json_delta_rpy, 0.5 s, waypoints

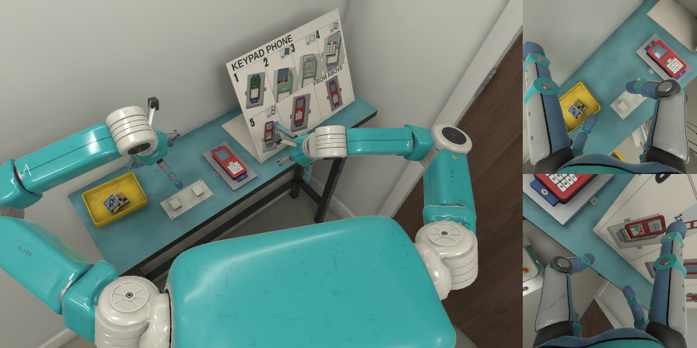R 465 -114 69, 55 20 -81, 43 -90 7, 61, tips 0 -37 123, 90 0 114, 0 37 123, -90 0 114. L 441 231 176, 47 -5 -88, 38 -89 26, 60, tips 0 37 118, 96 0 109, 0 -36 117, -95 0 110. Base. Camera -126 124 855, 56 -15 -82, -20 -98 4

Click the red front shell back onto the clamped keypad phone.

{"right": {"position": {"x": 5.6, "y": -18.9, "z": 1.1}, "rotation": {"roll": 0.8, "pitch": -2.5, "yaw": 0.1}, "thumb": {"thumb_x": 0.0, "thumb_y": 0.2, "thumb_z": 0.0}, "index": {"index_x": 4.1, "index_y": 0.0, "index_z": -3.7}, "middle": {"middle_x": 0.0, "middle_y": 0.3, "middle_z": -0.2}, "ring": {"ring_x": -4.1, "ring_y": 0.0, "ring_z": -3.7}}, "left": {"position": {"x": 0.2, "y": 0.3, "z": -0.3}, "thumb": {"thumb_x": 0.0, "thumb_y": -0.8, "thumb_z": -0.5}, "index": {"index_x": -0.3, "index_y": 0.0, "index_z": 0.4}, "middle": {"middle_x": 0.0, "middle_y": -0.3, "middle_z": 0.1}, "ring": {"ring_x": -1.4, "ring_y": 0.0, "ring_z": -1.3}}}
